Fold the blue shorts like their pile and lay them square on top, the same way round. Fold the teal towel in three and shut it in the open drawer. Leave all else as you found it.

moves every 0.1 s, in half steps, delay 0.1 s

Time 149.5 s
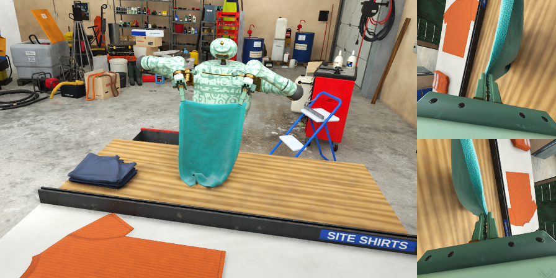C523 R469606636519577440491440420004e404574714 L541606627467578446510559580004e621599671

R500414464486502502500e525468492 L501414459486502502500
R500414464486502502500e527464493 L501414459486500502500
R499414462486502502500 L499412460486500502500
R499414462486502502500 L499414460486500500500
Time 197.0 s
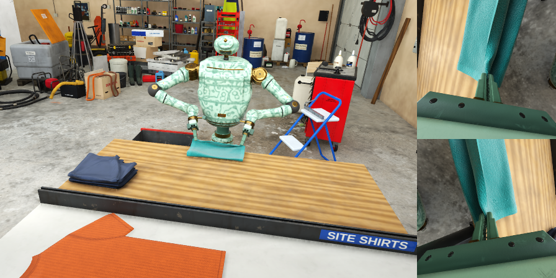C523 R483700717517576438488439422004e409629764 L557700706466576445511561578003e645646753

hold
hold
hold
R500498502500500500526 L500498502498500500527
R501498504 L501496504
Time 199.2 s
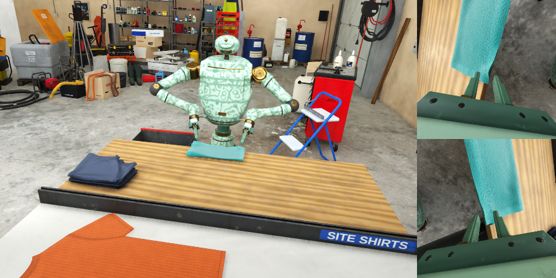C523 R484700726517576437488439422030e410629775 L558701715466576445511562578030e647646765

B463500500
B478500500
hold
hold
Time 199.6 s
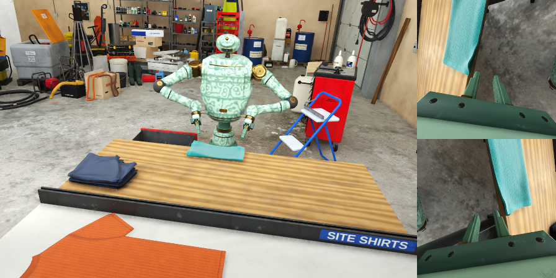C523 R487700746517576437488438422030e413629791 L561700735465575444511562577030e649646781

hold
hold
hold
hold
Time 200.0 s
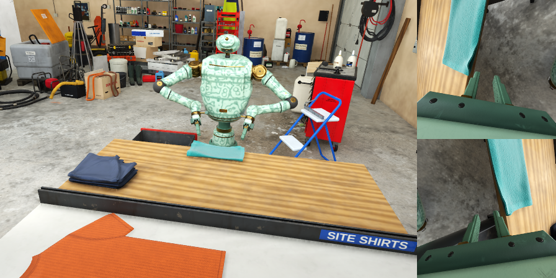C523 R487700745517576437488438422030e412629791 L561701734466576445511562578030e649646781

hold
R501502496497504505503 L497502496495496497503
R505502491491508507508 L495502493489492496508
R508504485486510512500 L490504487483490493500
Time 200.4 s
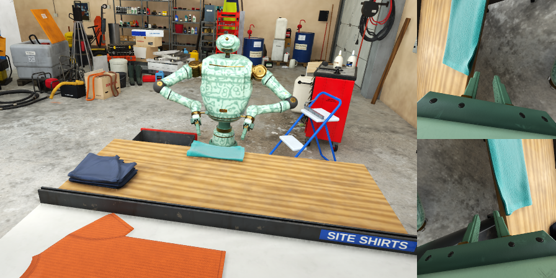C523 R487700745517576437488438422030e413629791 L561701734466576444511562578030e649647781

R507506481482512515505 L487506484480486491505
R509506478482514517500 L485508482478484489500
R509506478482516515505 L487506482478484489505
R509506480480516515500 L487506484478484489500
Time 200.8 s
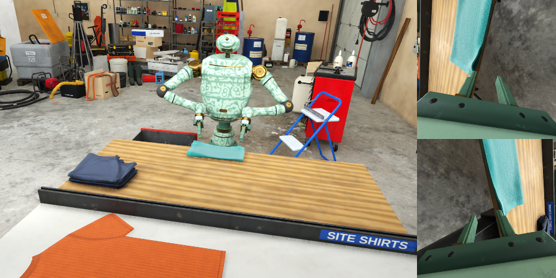C523 R488701740503569427489428431043e420638787 L558702731477569431508572569043e641656782

R509504480480516517505 L487506484478484489506
R509504480482516517500 L485504484476484489500
R509506482482514515503e548540495 L488504486478486489500
R508504487486510512500 L490504489483488493500
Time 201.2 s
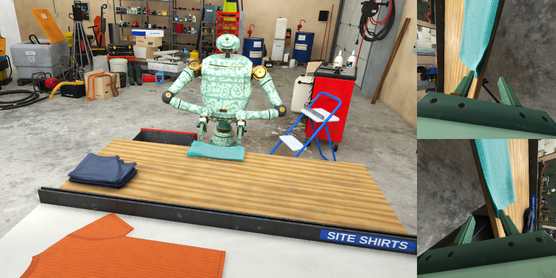C523 R490703736486558420490418443053e430648786 L555704727491558419507582557054e631665784

R505502491489508510500 L493502493487492496500
L495500497493496497500
R502500500 L500500498498498498503
hold
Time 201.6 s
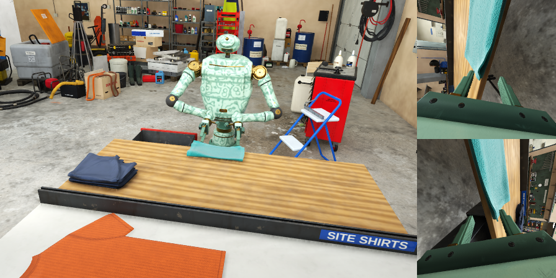C523 R491703734478550416493414450056e436653786 L553704725498550413507587550054e626668786

hold
hold
hold
R499502492500500500504 L499502494500500500503
R498506484500500500511 L498506484500500500510
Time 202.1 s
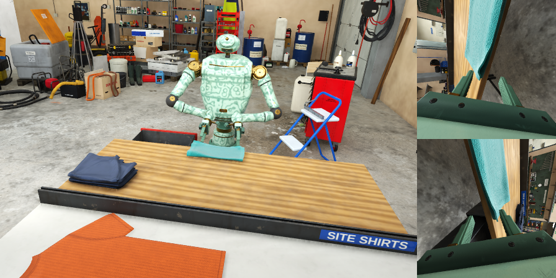C523 R492703734478550416493414450056e436653786 L553704725499550413507587549057e625669786

R496510474 L496510474
R495512470500500500504 L495510470500500500505
R495510466 L495508466
R495506464e507484479 L495506464
